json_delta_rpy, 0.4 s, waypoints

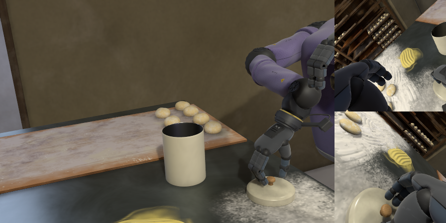R 576 130 50, 0 0 -100, 100 0 0, 40, tips 17 12 106, 26 68 106, 7 68 106. L 514 247 294, 0 0 -100, -100 0 0, 83, tips 17 11 104, 26 -92 107, 7 -92 107. Camera 1060 806 482, -32 -90 -31, -93 35 -7

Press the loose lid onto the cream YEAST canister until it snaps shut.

{"right": {"position": {"x": -0.2, "y": -0.5, "z": -8.5}, "rotation": {"roll": 0.1, "pitch": -0.1, "yaw": 0.0}, "grip": 0.34, "thumb": {"thumb_x": 0.1, "thumb_y": 5.2, "thumb_z": 0.0}, "index": {"index_x": 0.0, "index_y": -5.8, "index_z": 0.0}, "middle": {"middle_x": 0.0, "middle_y": -4.8, "middle_z": 0.0}}, "left": {"position": {"x": -0.1, "y": -0.1, "z": 0.1}, "rotation": {"roll": 0.1, "pitch": -0.1, "yaw": 0.0}}}
